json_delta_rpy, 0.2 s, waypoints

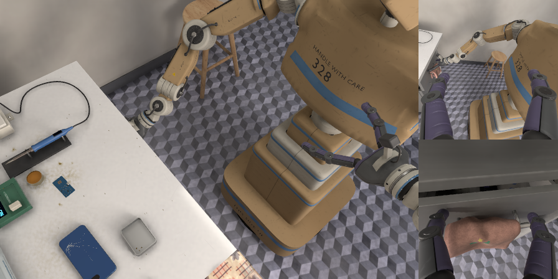R 613 -440 73, 81 -16 -57, -19 -98 0, 126, tips 0 -74 146, 0 75 146. L 318 99 569, -26 -92 -31, -94 16 30, 126, tips 0 75 146, 0 -74 147. Camera 777 186 1097, -38 -37 -85, -76 65 6

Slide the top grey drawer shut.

{"right": {"position": {"x": 1.0, "y": -0.5, "z": -0.8}, "rotation": {"roll": -0.1, "pitch": 0.1, "yaw": -0.2}, "thumb": {"thumb_x": 0.0, "thumb_y": -0.4, "thumb_z": 0.9}, "index": {"index_x": 0.0, "index_y": -0.3, "index_z": 0.2}}, "left": {"position": {"x": 0.1, "y": 0.0, "z": -0.1}}}
